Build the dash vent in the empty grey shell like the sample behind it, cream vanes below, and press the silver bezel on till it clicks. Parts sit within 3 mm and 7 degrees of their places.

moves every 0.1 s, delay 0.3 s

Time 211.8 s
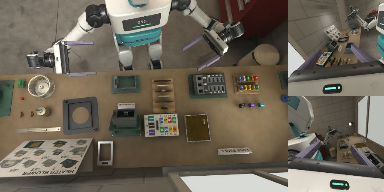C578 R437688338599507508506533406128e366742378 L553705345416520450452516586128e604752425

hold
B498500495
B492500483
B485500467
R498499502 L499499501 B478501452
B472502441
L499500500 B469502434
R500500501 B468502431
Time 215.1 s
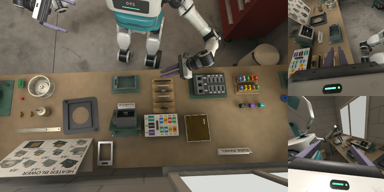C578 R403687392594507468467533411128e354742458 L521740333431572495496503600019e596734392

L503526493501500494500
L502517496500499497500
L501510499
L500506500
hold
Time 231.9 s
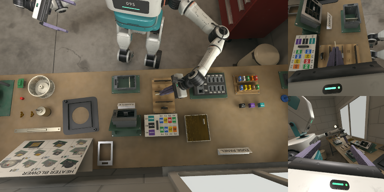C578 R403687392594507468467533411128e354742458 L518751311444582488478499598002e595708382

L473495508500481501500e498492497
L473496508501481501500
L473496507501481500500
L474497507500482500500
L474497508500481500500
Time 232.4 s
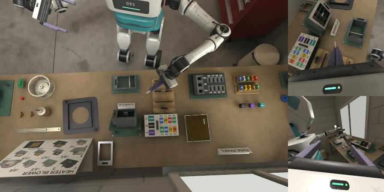C578 R403688392594507468467533411128e354742457 L503748315452582469446500584002e594704380

L474497508500481501500
L474497508500481500500
L475498509501481500500
L475497509501481500500
L475497508500481500500
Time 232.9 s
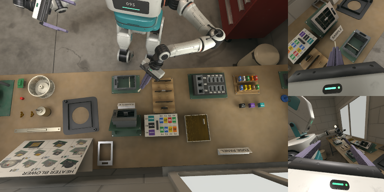C578 R403687392594507468467533411128e354742457 L488746319465582454420500560002e583701371

L475498509500481500500
L475500509500481501500
L475501509500481500500
L475503509500482500500
L476504510500482500500
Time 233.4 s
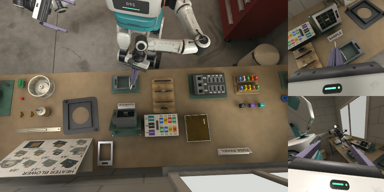C578 R403688392594507468467533411128e354742457 L474745324483582446404499529002e560698361

L480505509500485500500
L484506507500488501500
L489507504500492501500
L495509502
L498509501500499500500
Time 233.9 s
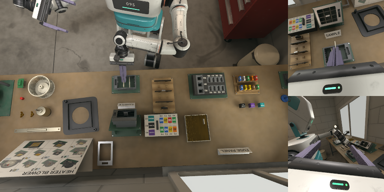C578 R402688392594507468467533411128e354742457 L463747328500582443400500499002e537697358

L500509500
L500506500
L500504500
hold
L500501500
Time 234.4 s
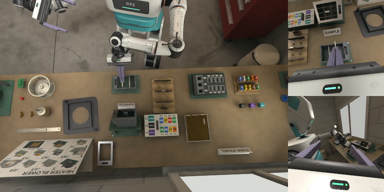C578 R403688392594507468467533411128e354742457 L461751329502582443400499495002e534700358

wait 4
L500501500
L500503500
L500505500
L499505500
L500505500
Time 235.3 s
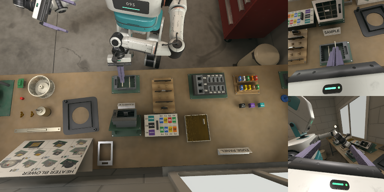C578 R403687392594507468467533411128e354742457 L461752329502582443400499495002e534700358

L500506500
L500507500
L500506500
L500505500
L500505500
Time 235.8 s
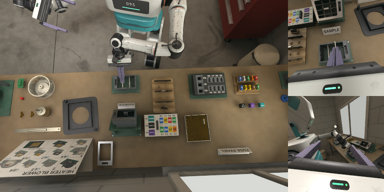C578 R403687392594507468467533411128e354742457 L461755329502582443400499495002e534702358

L500506500
L500506500
L500505500
L500505500
L500506500
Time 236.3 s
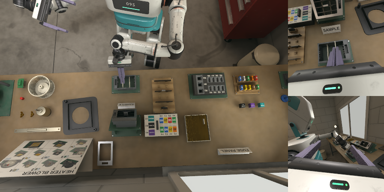C578 R403687392594507468467533411128e354742457 L461758329502582443400499495002e534703358

L500506500
L500506500
L500505500
L500505500
L500506500
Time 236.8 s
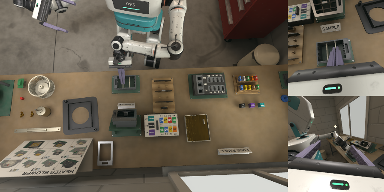C578 R403687392594507468467533411128e354742457 L461761329502582443400499495002e534705358

L500506500
L500504500
hold
hold
L500500500
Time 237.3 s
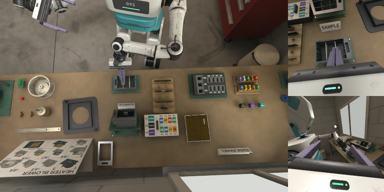C578 R403687392594507468467533411128e354742457 L461764329502582443400499495002e534706358

hold
hold
hold
L500500500500500500521
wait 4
L500499500
L500497500
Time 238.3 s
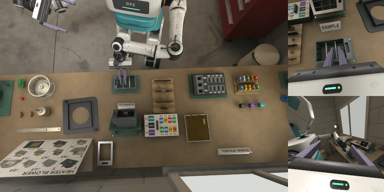C578 R403687392594507468467533411128e354742457 L461764329502582443400499495023e534706358

L500491500
L500485500
L500480499
L502479498500501500500
L506481496500505500500
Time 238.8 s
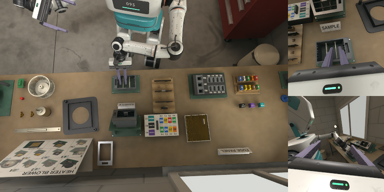C578 R403687392594507468467533411128e354742457 L461761329502582443400499495023e534704358

L511484493500508500500
L517488488500512500500
L522492484500516500500
L524495483499518500500
L525496483499518500500
